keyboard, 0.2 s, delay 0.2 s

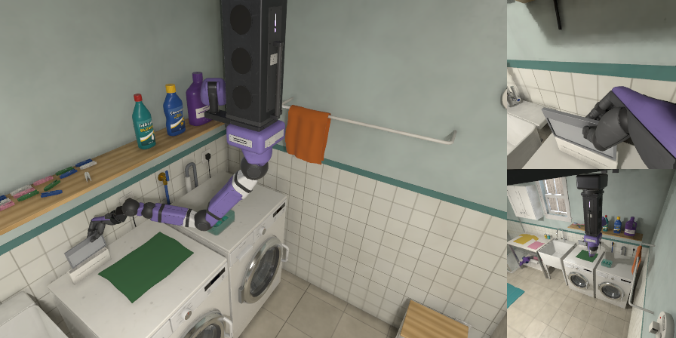R -731 986 1037, -42 74 -52, -84 -10 53, 3, tips 15 39 122, 21 58 122, 4 56 122, -12 55 118, -27 55 107. Base. Camera 2027, 0 51 86, 100 0 0

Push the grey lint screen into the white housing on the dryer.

> a7 f6 w6 k1 x3 thumb 1 -1 0 index 0 -2 -1
